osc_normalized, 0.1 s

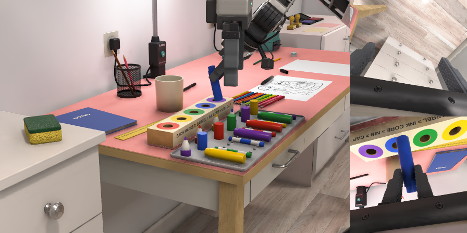R 465 -205 889, 61 -21 -76, 33 94 1, 22. L 376 322 1022, 0 0 -100, 0 100 0, 110. Base. Camera 306 1178 1212, 18 -94 -30, -98 -19 -1

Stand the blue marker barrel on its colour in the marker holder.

[0.041, -0.052, -0.012, -0.031, -0.101, -0.005, 0.71, 0.000, 0.000, 0.000, 0.000, 0.000, 0.000, -1.00, 0.000, 0.000, 0.000]
